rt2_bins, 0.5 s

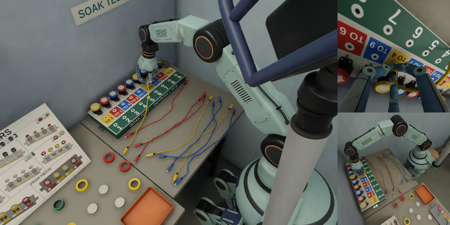R 618 -59 60, 8 16 -98, -1 99 15, 4, tips 0 -8 145, 9 7 144, -9 6 144. Base. Camera -1 489 781, 43 -49 -76, -77 -64 -3

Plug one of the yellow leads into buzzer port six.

0 130 129 129 128 128 128 215 128 128 128 128 128 128 128 128 128 128 128 128
